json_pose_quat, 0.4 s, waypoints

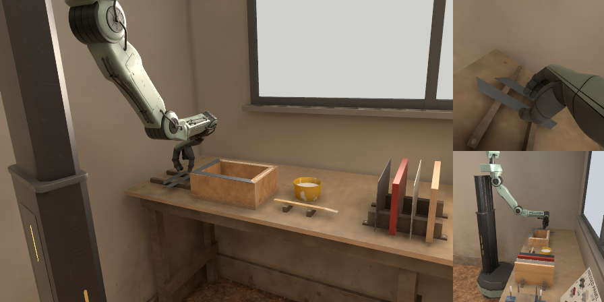R 558 329 72, -5 1 -100, -23 97 3, 37, tips 20 28 148, 31 84 150, 8 85 150, -13 48 79. Base. Camera -380 -963 580, 66 70 -27, 72 -69 -6
{"arm": {"position": [0.558, 0.329, 0.072], "rotation": [0.026, 0.115, -0.993, -0.010], "gripper": 0.037, "thumb": [0.020, 0.028, 0.148], "index": [0.031, 0.084, 0.150], "middle": [0.008, 0.085, 0.150], "ring": [-0.013, 0.048, 0.079]}, "base": [0.000, 0.000, 0.000]}

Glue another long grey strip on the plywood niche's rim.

{"arm": {"position": [0.558, 0.328, 0.066], "rotation": [0.022, 0.114, -0.993, -0.011], "thumb": [0.019, 0.028, 0.148], "middle": [0.008, 0.085, 0.149], "ring": [-0.014, 0.048, 0.079]}, "base": [0.000, 0.000, 0.001]}
